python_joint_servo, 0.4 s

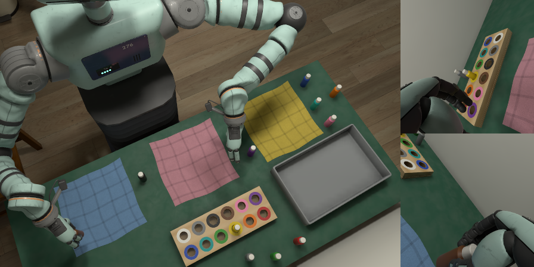R joints 17 46 3 122 78 -106 51, 457 -319 158, 0 0 -100, 99 17 0, 17, tips 13 22 105, 18 52 105, 4 53 106. L joints 55 78 -63 135 55 -70 76, 436 215 148, 14 12 -98, -90 43 -8, 46, tips 13 -10 104, 18 -68 105, 3 -69 106. Torso joints 256. Base. Camera 682 -45 1152, -32 17 -93, 45 89 1
right.servo_j([0.305, 0.808, 0.051, 2.132, 1.369, -1.852, 0.887])
right.gripper.move(0.017)
right.move_thumb(0.013, 0.022, 0.105)
right.move_index(0.018, 0.052, 0.105)
right.move_middle(0.004, 0.053, 0.106)
left.servo_j([0.966, 1.360, -1.102, 2.354, 0.959, -1.230, 1.318])
left.gripper.move(0.046)
left.move_thumb(0.013, -0.010, 0.104)
left.move_index(0.018, -0.068, 0.105)
left.move_middle(0.003, -0.069, 0.106)
torso.move(0.256)
base.move(0.000, 0.000, 0.000)

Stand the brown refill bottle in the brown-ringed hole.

right.servo_j([0.306, 0.807, 0.050, 2.131, 1.368, -1.853, 0.886])
right.gripper.move(0.002)
right.move_thumb(0.014, 0.033, 0.102)
right.move_index(0.017, 0.046, 0.103)
right.move_middle(0.004, 0.049, 0.104)
left.servo_j([0.841, 1.523, -1.068, 2.470, 0.967, -1.150, 1.493])
left.move_middle(0.003, -0.068, 0.106)
